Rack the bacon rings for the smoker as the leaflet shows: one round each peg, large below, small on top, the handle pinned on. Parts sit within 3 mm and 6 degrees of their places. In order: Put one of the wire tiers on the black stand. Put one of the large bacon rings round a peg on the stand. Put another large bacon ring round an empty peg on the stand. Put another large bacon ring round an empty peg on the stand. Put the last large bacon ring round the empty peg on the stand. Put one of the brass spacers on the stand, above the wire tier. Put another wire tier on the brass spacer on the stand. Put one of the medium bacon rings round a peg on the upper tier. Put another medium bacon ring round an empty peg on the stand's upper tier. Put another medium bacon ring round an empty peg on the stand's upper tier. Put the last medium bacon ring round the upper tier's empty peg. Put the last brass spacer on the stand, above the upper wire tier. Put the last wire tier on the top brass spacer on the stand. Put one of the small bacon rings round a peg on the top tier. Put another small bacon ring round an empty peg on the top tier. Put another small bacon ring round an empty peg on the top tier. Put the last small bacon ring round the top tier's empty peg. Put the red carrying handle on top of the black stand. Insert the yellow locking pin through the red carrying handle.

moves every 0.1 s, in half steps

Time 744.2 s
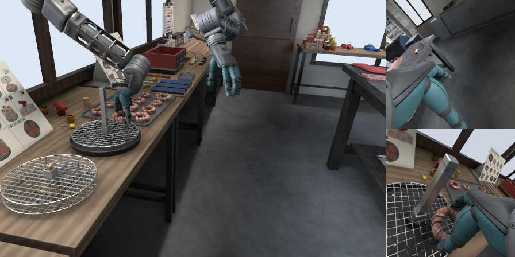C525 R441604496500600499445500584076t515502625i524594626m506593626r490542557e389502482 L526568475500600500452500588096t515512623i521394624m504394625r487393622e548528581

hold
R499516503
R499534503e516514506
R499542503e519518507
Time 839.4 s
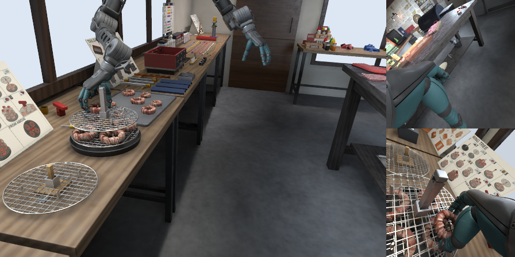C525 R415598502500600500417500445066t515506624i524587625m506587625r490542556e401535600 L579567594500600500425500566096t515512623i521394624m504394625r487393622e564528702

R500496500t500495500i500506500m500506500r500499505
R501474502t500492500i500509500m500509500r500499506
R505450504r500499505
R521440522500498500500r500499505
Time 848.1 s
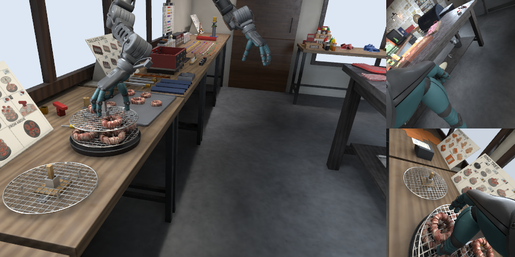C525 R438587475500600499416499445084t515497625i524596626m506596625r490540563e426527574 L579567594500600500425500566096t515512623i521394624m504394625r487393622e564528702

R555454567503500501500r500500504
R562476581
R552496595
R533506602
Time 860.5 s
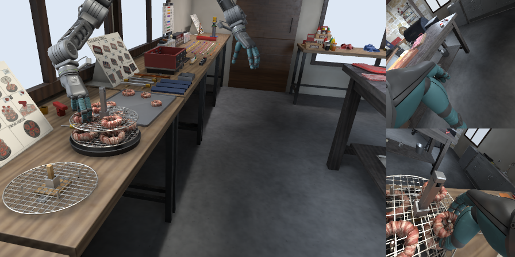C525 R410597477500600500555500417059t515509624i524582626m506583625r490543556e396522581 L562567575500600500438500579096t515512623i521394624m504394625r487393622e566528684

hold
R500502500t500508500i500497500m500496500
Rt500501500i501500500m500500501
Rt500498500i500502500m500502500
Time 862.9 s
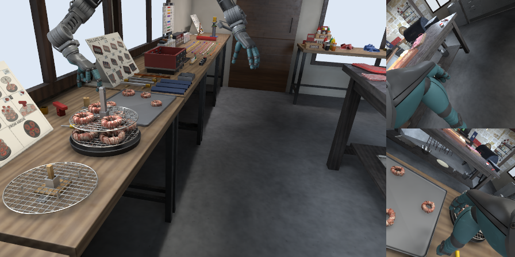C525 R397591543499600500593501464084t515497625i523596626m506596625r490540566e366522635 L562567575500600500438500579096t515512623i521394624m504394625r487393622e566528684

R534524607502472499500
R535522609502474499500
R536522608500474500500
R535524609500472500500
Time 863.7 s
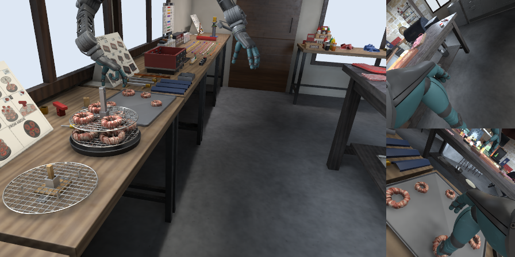C525 R411601587499600500600501504084t515497625i523596626m506596625r490540566e366515661 L562567575500600500438500579096t515512623i521394624m504394625r487393622e566528684

R536522608502472499500
R534522607502472499500
R534524604502474499500
R533528598500476500500
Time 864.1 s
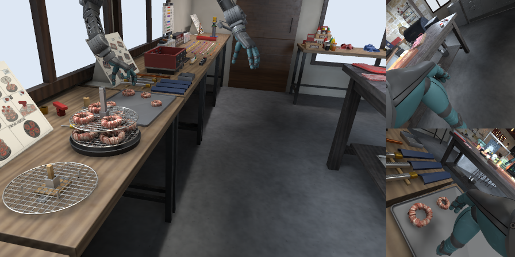C525 R418606610499600500597501523084t515497625i523596626m506596625r490540566e367510670 L562567575500600500438500579096t515512623i521394624m504394625r487393622e566528684

R522534567500484500500
R511538536500490500500
R504528509
hold
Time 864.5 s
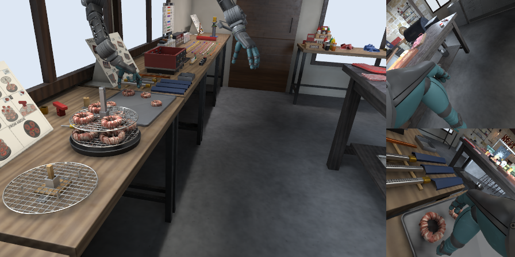C525 R422613619499600500595501531084t515497625i523596626m506596625r490540566e369510671 L562567575500600500438500579096t515512623i521394624m504394625r487393622e566528684

hold
hold
Re510504508
Re527512523
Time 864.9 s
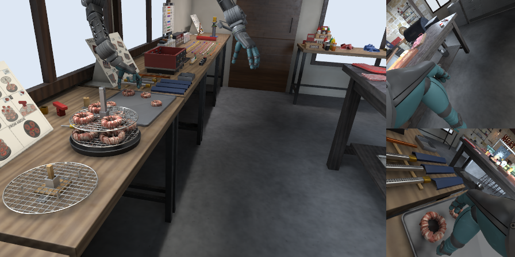C525 R421613619499600500595501531084t515497625i523596626m506596625r490540566e369510672 L562567575500600500438500579096t515512623i521394624m504394625r487393622e566528684

Re546520534
Re556524538
Re561524535
R500500500500500500500e563526531
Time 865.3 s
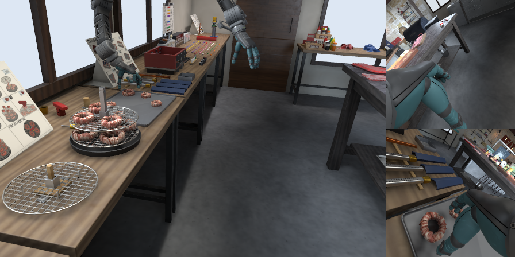C525 R421613619499600500595501531084t515497625i523596626m506596625r490540566e380515679 L562567575500600500438500579096t515512623i521394624m504394625r487393622e566528684

Re555520526
hold
hold
hold
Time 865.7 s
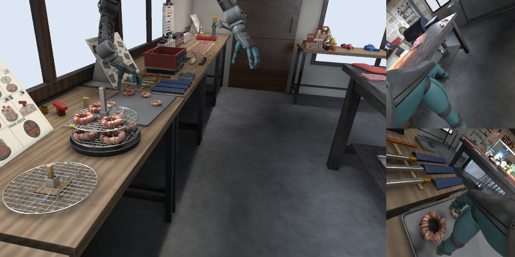C525 R421613619499600500595500531084t515497625i523596626m506596625r490540566e387517682 L562567575500600500438500579096t515512623i521394624m504394625r487393622e566528684

hold
R501502502
R495510510e489494498
R491518520e475486495
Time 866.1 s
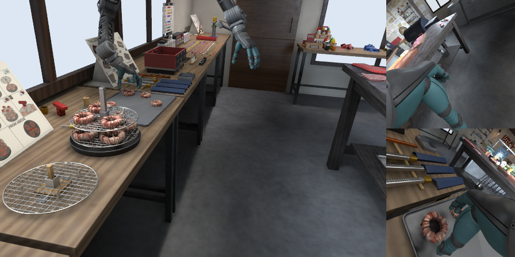C525 R421614621500600500595500531084t515497625i523596626m506596625r490540566e386517682 L562567575500600500438500579096t515512623i521394624m504394625r487393622e566528684

R489528526499500498500e466484488
R490534525e467488483
R494534516e475498480
R497528507e482504480
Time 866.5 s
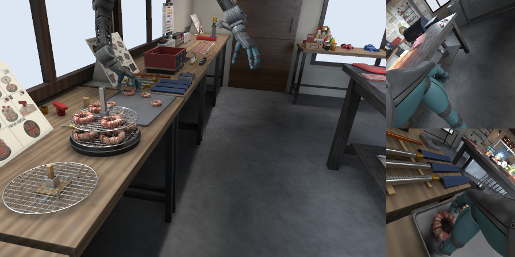C525 R419621625500600500595500531084t515497625i523596626m506596625r490540566e380515679 L562567575500600500438500579096t515512623i521394624m504394625r487393622e566528684

R500516500
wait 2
R500500500
Rt500505500i500496500m500494500
Rt500511500i500490500m500488500
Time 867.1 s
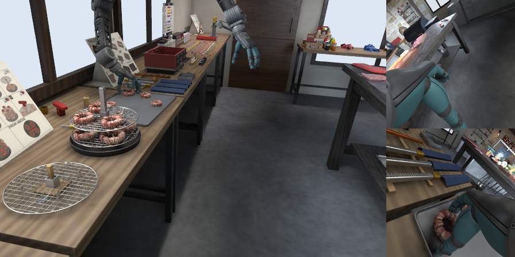C525 R419622625500600500595500531082t515499625i523595626m506595625r490540566e379515678 L562567575500600500438500579096t515512623i521394624m504394625r487393622e566528684

Rt500511500i500490500m500488500
Rt500511500i500490500m500488500
Rt500505500i500490500m500497500
Rt500499500i500502500m501500500
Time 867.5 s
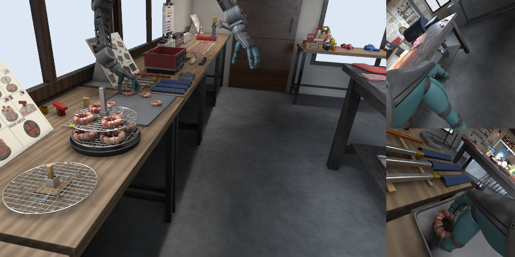C525 R419622625500600500595500531062t515507625i524584626m506584626r490540566e379515678 L562567575500600500438500579096t515512623i521394624m504394625r487393622e566528684

Rt500506500i500501500m500498500r500500499
Rt501512500i500499500m500495499r500500497
R500496500t501515499i500494499m500493498
R500476500r500500497e471478492
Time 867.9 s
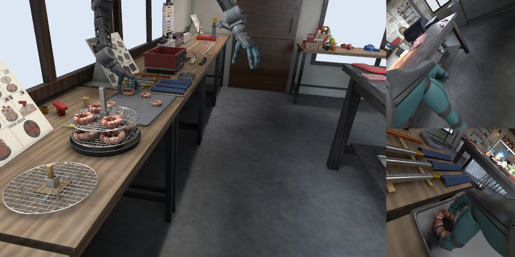C525 R419621625500600500595500531060t515509625i524585626m506584625r490540563e379515678 L562567575500600500438500579096t515512623i521394624m504394625r487393622e566528684

R500452496t500514499i499493500m500491499r500500497e443458482
R499432479501506502500i499493500m500491499e428446470
R508426457502514499500r500500497e450462475
R515442428502522499500t501514499
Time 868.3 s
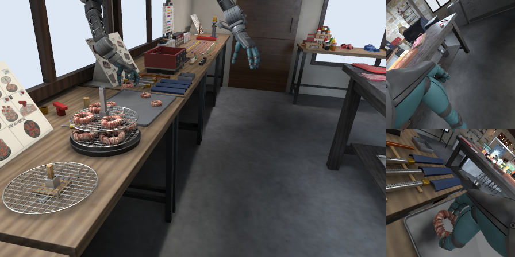C525 R420608619500600500597500525059t515510625i524584626m506583625r490540560e367506673 L562567575500600500438500579096t515512623i521394624m504394625r487393622e566528684

R518466407500526500500r500501497
R520478394500530500500
R517480394500532500500
R518482395500532500500r500501498
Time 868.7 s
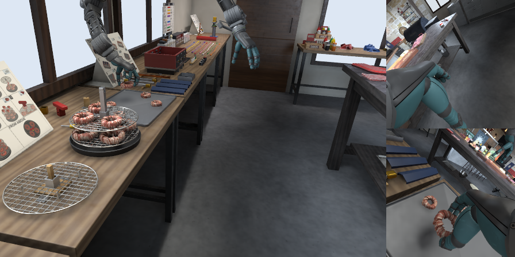C525 R424603597500600501600500504059t515510625i524584626m507583625r490541557e368513667 L562567575500600500438500579096t515512623i521394624m504394625r487393622e566528684

R520482394500530500500e522548460
R520480394500530500500
R520480394500532500500
R518480395498532501500
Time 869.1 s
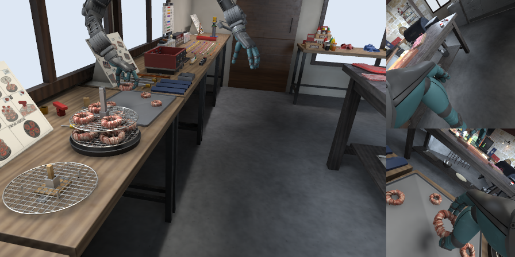C525 R428599575500600501598500481059t515510625i524584626m507583625r490542556e373523657 L562567575500600500438500579096t515512623i521394624m504394625r487393622e566528684

R520480394498530501500e516534440
R520480394500530500500e515532435
R519478393500530500500
R520478394500532500500
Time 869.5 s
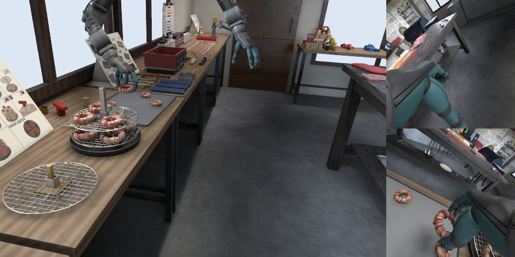C525 R432594553500600501592500460059t515510625i524584626m507583625r490542556e377530644 L562567575500600500438500579096t515512623i521394624m504394625r487393622e566528684

R521480396498532501500
R519480397498530501500
R518480395498530501500
R520480394500530500500
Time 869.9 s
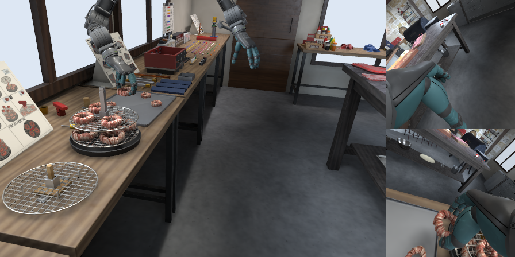C525 R436590532500600501581500441059t515510625i524584626m507583625r490542556e384535630 L562567575500600500438500579096t515512623i521394624m504394625r487393622e566528684

R522480395500532500500e551520429
R520480394498532501500e554516429
R517482394498532501500e553508427
R511488395498530501500e551500424
